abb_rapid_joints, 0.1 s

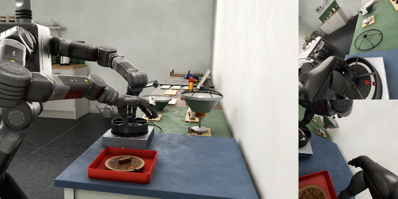R joints 27 72 -49 128 11 -44 54, 447 -271 177, 42 -5 -91, 86 34 38, 96, tips 15 -12 123, 21 101 126, 4 106 126, -12 107 122, -28 104 102. L joints 81 -2 -105 65 -94 110 -4, 443 35 120, 0 0 -100, 31 -95 0, 33, tips 16 -23 124, 22 -70 125, 4 -72 125, -13 -66 121, -28 -68 109. Torso joints 397. Base. Camera 316 -1291 461, 16 97 -19, 99 -16 2
T_ROB_R: MoveAbsJ [26.9,71.9,-49.5,127.7,11.1,-44.2,53.7], vmax, fine, tool0;
T_ROB_R: g_MoveTo 96.0;
T_ROB_R: Set_thumb [14.9,-12.4,122.9];
T_ROB_R: Set_index [21.1,101.2,125.6];
T_ROB_R: Set_middle [4.0,105.8,125.5];
T_ROB_R: Set_ring [-12.4,106.9,122.0];
T_ROB_R: Set_little [-28.3,104.5,102.2];
T_ROB_L: MoveAbsJ [81.4,-1.8,-104.9,64.7,-94.4,110.0,-4.5], vmax, fine, tool0;
T_ROB_L: g_MoveTo 32.7;
T_ROB_L: Set_thumb [15.9,-22.9,123.8];
T_ROB_L: Set_index [22.1,-69.5,125.1];
T_ROB_L: Set_middle [4.4,-71.6,125.1];
T_ROB_L: Set_ring [-12.7,-66.2,121.4];
T_ROB_L: Set_little [-27.6,-68.0,109.0];
Set_torso [396.8];
Set_base [0.0,0.0,0.0];

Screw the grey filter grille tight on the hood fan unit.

T_ROB_R: MoveAbsJ [26.8,71.9,-49.5,127.7,11.2,-44.1,53.7], vmax, fine, tool0;
T_ROB_R: Set_thumb [15.0,-12.4,123.1];
T_ROB_R: Set_index [21.3,105.4,123.7];
T_ROB_R: Set_middle [4.0,106.0,125.5];
T_ROB_R: Set_ring [-12.3,106.8,122.1];
T_ROB_R: Set_little [-27.5,104.0,102.4];
T_ROB_L: MoveAbsJ [85.1,0.7,-110.1,78.7,-103.8,103.9,-19.9], vmax, fine, tool0;
T_ROB_L: g_MoveTo 18.3;
T_ROB_L: Set_thumb [18.0,-52.6,113.7];
T_ROB_L: Set_index [20.5,-51.0,119.2];
T_ROB_L: Set_middle [4.7,-61.7,121.8];
T_ROB_L: Set_ring [-12.7,-66.5,121.4];
T_ROB_L: Set_little [-27.5,-67.9,109.0];
Set_base [-0.1,-0.1,0.0];
